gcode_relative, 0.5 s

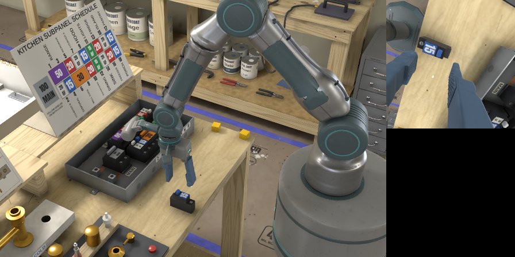R 482 122 962, 1 0 -100, 99 12 1, 57. Base. Camera -151 1102 2065, 39 -68 -62, -87 -49 0

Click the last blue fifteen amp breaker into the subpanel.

G91 G1 X-13.9 Y15.1 Z-9.4 A-0.1 B-0.2 C-3.6 S56.9
